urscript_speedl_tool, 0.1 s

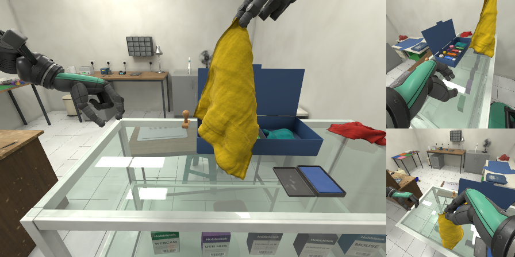R 89 -29 364, -62 79 -5, -8 0 100, 0, tips 14 37 125, 23 49 125, 7 49 126, -10 43 56, -22 42 51. L -206 177 394, 44 86 -27, -71 14 -69, 28, tips 15 -25 124, 24 -68 125, 6 -68 125, -10 -40 66, -22 -40 59. Base. Head 0 23. Camera 366, 0 46 89, 100 0 0

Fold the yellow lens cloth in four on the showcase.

speedl(in_tool([0.000, 0.000, 0.000, 0.00, 0.00, 0.00]), a=5) # right
rq_move(255) # right
set_thumb([0.000, 0.000, 0.000]) # right
set_index([0.000, 0.000, 0.000]) # right
set_middle([0.000, 0.000, 0.000]) # right
set_ring([0.000, 0.000, 0.000]) # right
set_little([0.000, 0.000, 0.000]) # right
speedl(in_tool([0.000, 0.000, 0.000, 0.00, 0.00, 0.00]), a=5) # left
rq_move(180) # left
set_thumb([0.000, 0.000, 0.000]) # left
set_index([0.000, 0.000, 0.000]) # left
set_middle([0.000, 0.000, 0.000]) # left
set_ring([0.000, 0.000, 0.000]) # left
set_little([0.000, 0.000, 0.000]) # left
set_base([-0.046, 0.187, 0.00])
set_head([0.00, 0.00])
